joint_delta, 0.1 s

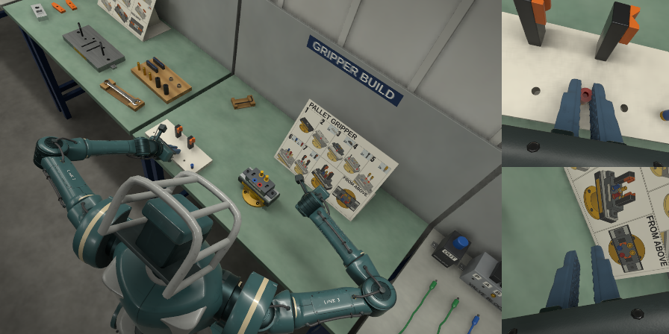R joints 94 59 -96 117 53 -68 1, 542 -244 175, 66 -2 -75, 68 -41 61, 14. L joints 92 70 -120 102 -128 21 41, 548 341 45, 68 -22 -70, -31 -95 0, 11. Torso joints 462. Base. Camera -185 -212 1253, 55 17 -82, 44 -89 11

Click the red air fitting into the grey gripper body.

R500501500501500500500500 L540512503529547538465489 B500500500
